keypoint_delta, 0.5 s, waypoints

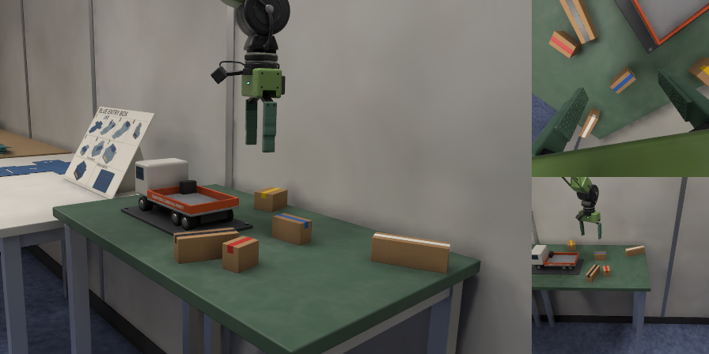R -10 110 937, 0 100 0, -31 0 95, 104. Base. Camera 313, 0 19 98, 100 -3 0

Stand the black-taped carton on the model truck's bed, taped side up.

R500500500 B486529489
